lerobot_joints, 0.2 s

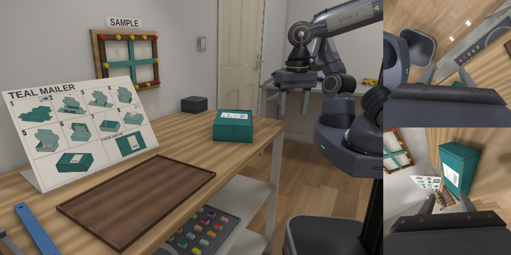R joints 55 21 85 146 39 -34 -141, 401 -66 167, 78 44 -44, -50 2 -87, 60. L joints 6 0 10 111 -21 71 -61, 354 261 173, 0 0 -100, 95 30 0, 60. Torso joints 448. Base. Camera 530 1067 380, 17 -93 -32, -99 -17 -2
{"right_j1.pos": 55.2, "right_j2.pos": 21.1, "right_j3.pos": 85.5, "right_j4.pos": 146.3, "right_j5.pos": 38.7, "right_j6.pos": -34.3, "right_j7.pos": -141.2, "right_grip.pos": 55, "left_j1.pos": 6.1, "left_j2.pos": 0.4, "left_j3.pos": 9.9, "left_j4.pos": 110.9, "left_j5.pos": -21.5, "left_j6.pos": 71.2, "left_j7.pos": -61.3, "left_grip.pos": 54, "t1.pos": 447.6, "forward.pos": 0.0, "left.pos": 0.0, "turn_left.pos": 0.0}

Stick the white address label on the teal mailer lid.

{"done": true}
